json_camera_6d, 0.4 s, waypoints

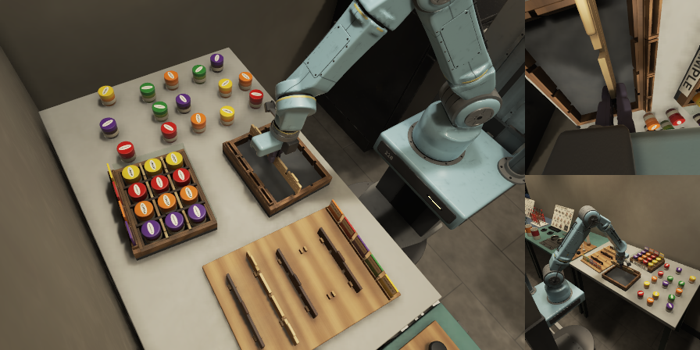R 32 -47 955, -20 59 78, -82 33 -46, 5. Base. Camera 861, 9 -54 -84
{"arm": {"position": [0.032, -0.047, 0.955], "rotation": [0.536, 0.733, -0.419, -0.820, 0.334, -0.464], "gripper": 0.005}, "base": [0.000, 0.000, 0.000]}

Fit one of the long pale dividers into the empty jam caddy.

{"arm": {"position": [0.030, -0.054, 0.973], "rotation": [0.538, 0.735, -0.412, -0.816, 0.332, -0.474], "gripper": 0.000}, "base": [0.000, 0.000, 0.000]}
